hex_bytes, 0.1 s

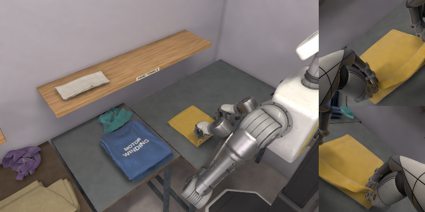R 375 1069 1039, -5 100 5, -72 -7 70, 1, tips 18 46 132, 24 63 135, 6 63 135, -11 59 132. L 245 1069 919, -4 100 6, 58 7 -81, 0, tips 18 -47 132, 24 -63 136, 7 -60 135, -11 -56 131. Base. Camera 1139, 0 67 74, 100 0 0

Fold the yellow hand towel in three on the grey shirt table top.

7F486A80485A809804FFF8008008008008008008008008008008008007F87988087B1806805FFF800800800800800800800800800800800800800800800
